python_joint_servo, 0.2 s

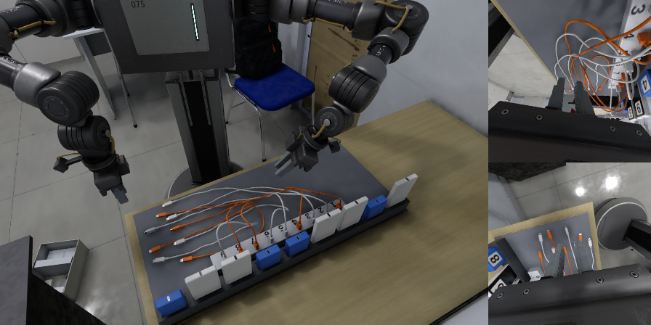R joints 103 15 -113 100 -68 9 63, 516 -122 937, 0 0 -100, -93 -36 0, 20. L joints 81 65 -96 113 -54 16 46, 436 290 908, -3 -57 -82, 100 -5 0, 19. Torso joints 746. Base. Camera 973 198 1529, -68 -1 -74, 4 100 -5
right.servo_j([1.796, 0.264, -1.980, 1.738, -1.190, 0.158, 1.097])
right.gripper.move(0.020)
left.servo_j([1.419, 1.132, -1.676, 1.968, -0.941, 0.285, 0.804])
left.gripper.move(0.019)
torso.move(0.746)
base.move(0.000, 0.000, 0.000)

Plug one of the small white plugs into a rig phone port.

right.servo_j([1.797, 0.269, -1.980, 1.744, -1.189, 0.155, 1.098])
left.servo_j([1.419, 1.127, -1.675, 1.966, -0.943, 0.287, 0.799])
base.move(0.002, 0.000, 0.018)
